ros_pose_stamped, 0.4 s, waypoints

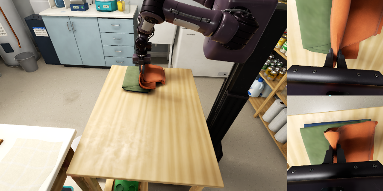R 514 -171 930, 0 0 -100, -98 -18 0, 8. L 481 7 931, 0 0 -100, -98 -18 0, 8. Base. Camera 258 837 1505, 18 -71 -68, -97 -25 1
right_pose: {position: {x: 0.5144, y: -0.1710, z: 0.9302}, orientation: {x: 0.769, y: -0.639, z: 0.000, w: 0.001}}
right_gripper: {position: 0.0079}
left_pose: {position: {x: 0.4809, y: 0.0068, z: 0.9306}, orientation: {x: 0.769, y: -0.640, z: 0.000, w: 0.002}}
left_gripper: {position: 0.0082}
base: {forward: 0.0000, left: 0.0000, turn_left: 0.000}

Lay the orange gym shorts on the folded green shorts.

right_pose: {position: {x: 0.5631, y: -0.1615, z: 0.8875}, orientation: {x: 0.768, y: -0.640, z: 0.001, w: -0.001}}
right_gripper: {position: 0.0058}
left_pose: {position: {x: 0.5298, y: 0.0166, z: 0.8872}, orientation: {x: 0.768, y: -0.640, z: 0.001, w: 0.001}}
left_gripper: {position: 0.0061}
base: {forward: 0.0001, left: -0.0001, turn_left: -0.001}
